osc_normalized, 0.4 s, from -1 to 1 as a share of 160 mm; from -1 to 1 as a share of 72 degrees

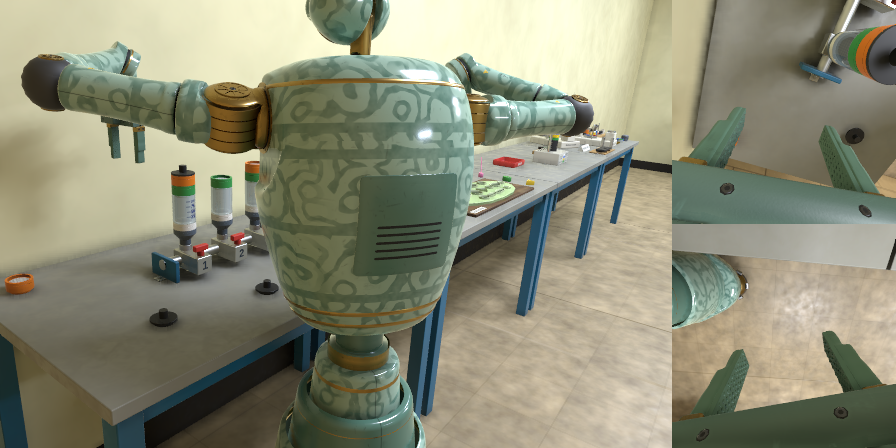R 318 -400 318, 0 0 -100, 74 -68 0, 73. L 472 403 297, 0 -1 -100, -80 -60 1, 73. Base. Camera -839 431 542, 87 -38 -30, -38 -92 5

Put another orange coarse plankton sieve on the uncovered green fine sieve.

[0.000, 0.000, 0.000, 0.000, 0.000, 0.000, -0.33, -0.094, 0.553, -0.456, 0.000, 0.000, 0.000, -0.32, 0.000, 0.000, 0.000]
